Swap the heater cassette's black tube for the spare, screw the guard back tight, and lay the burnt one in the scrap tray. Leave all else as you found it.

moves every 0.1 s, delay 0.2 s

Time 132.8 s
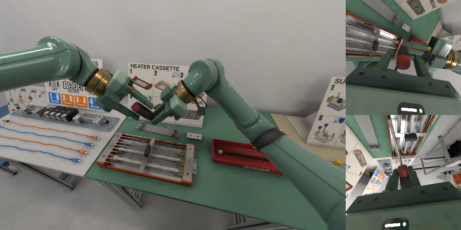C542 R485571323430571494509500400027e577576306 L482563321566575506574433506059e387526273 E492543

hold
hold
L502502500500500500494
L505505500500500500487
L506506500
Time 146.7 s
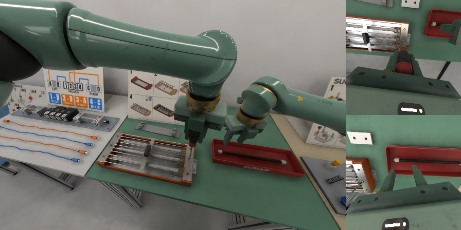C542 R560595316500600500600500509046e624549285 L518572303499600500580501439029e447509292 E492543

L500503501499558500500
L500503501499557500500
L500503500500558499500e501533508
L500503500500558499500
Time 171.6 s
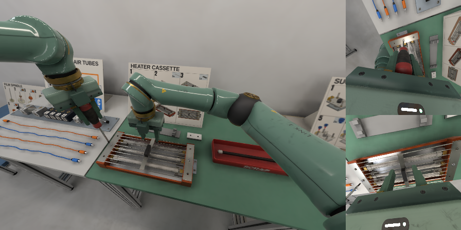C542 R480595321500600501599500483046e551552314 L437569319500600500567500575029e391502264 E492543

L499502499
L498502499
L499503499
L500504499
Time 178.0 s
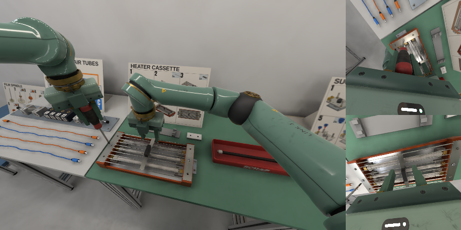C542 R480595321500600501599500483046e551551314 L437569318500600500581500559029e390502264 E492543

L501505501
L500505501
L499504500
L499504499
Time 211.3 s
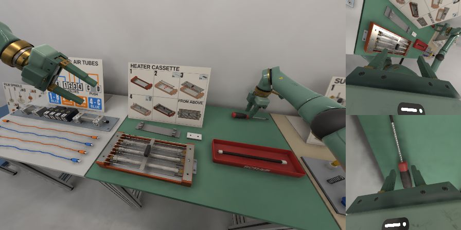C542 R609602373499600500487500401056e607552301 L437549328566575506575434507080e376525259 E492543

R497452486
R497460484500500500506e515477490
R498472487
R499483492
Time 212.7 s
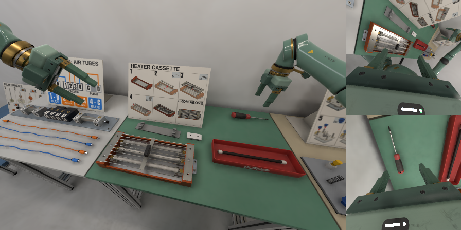C542 R608581366499600501487501401080e616540295 L437549328566575506575434507080e376525259 E492543

done
